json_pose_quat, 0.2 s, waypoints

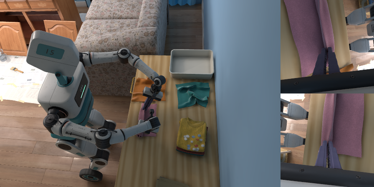R 491 -82 41, -41 26 -87, 90 0 -43, 5. L 491 94 39, -43 -27 -86, -90 0 44, 7. Base. Camera 756 -845 1493, -17 58 -79, 98 14 -11
{"right": {"position": [0.491, -0.082, 0.041], "rotation": [0.246, -0.706, -0.661, 0.063], "gripper": 0.005}, "left": {"position": [0.491, 0.094, 0.039], "rotation": [0.251, 0.703, -0.661, -0.066], "gripper": 0.007}, "base": [0.000, 0.000, 0.000]}

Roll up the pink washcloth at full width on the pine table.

{"right": {"position": [0.503, -0.081, 0.037], "rotation": [0.192, -0.709, -0.678, 0.021], "gripper": 0.006}, "left": {"position": [0.501, 0.095, 0.035], "rotation": [0.197, 0.706, -0.680, -0.025], "gripper": 0.006}}
